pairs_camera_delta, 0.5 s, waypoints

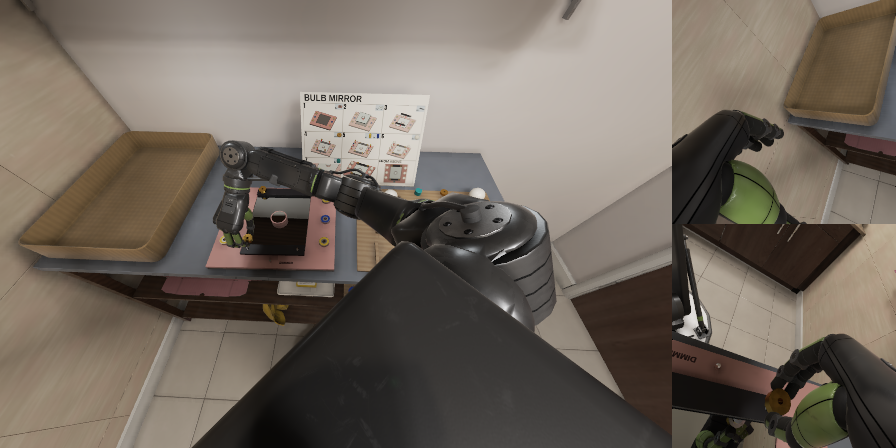R -248 37 625, -1 57 82, -32 78 -55, 19, tips 15 30 124, 23 65 125, 6 64 125, -10 43 56, -22 42 50. L -487 64 160, 0 57 82, 70 59 -41, 96, tips 15 12 123, 21 -106 124, 4 -106 125, -13 -107 122, -28 -104 102. Base. Head -44 55. Camera 619, 0 -57 -82

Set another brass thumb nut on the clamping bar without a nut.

R: position x=-25 y=+9 z=+3 rotation rx=+0.4 ry=-2.7 rz=-3.3 grip=-15 thumb thumb_x=+1 thumb_y=+13 thumb_z=-4 index index_x=-1 index_y=-7 index_z=-2 middle middle_x=+0 middle_y=-6 middle_z=-2 ring ring_x=+0 ring_y=+0 ring_z=+0 little little_x=+0 little_y=+0 little_z=+0 | L: position x=+0 y=+0 z=+0 | base forward=+0 left=+0 turn_left=+0.0 | head pan=+0.2 tilt=+0.0
